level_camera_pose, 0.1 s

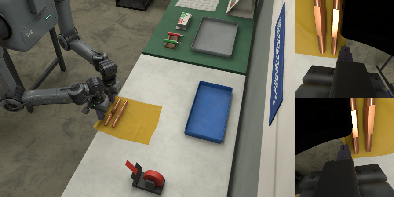R -236 1094 897, 0 100 1, 94 0 -35, 1. L -193 1094 1013, -1 100 0, -94 0 35, 2. Base. Camera 1976, 0 73 68, 100 1 0
R441774474500600501594500465001 L452774503499600500406500535002 B500500500

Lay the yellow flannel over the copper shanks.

R445770472500600500594500465000 L456770502500600500406500535000
